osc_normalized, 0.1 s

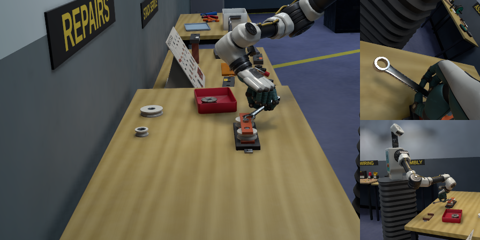R 305 -358 47, 3 4 -100, -18 98 4, 3, tips 18 33 106, 18 58 107, 6 45 62, -10 43 56, -22 42 51. Base. Camera 1422 557 534, -61 -72 -33, -75 66 -4

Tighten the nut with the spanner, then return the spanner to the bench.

[0.014, 0.006, -0.007, 0.000, 0.000, 0.000, 1.00, 0.000, 0.000, 0.000, 0.000, 0.000, 0.000, 0.000, 0.000, 0.000, 0.000, 0.000, 0.000, 0.000, 0.000, 0.000, 0.000, 0.000, 0.000]
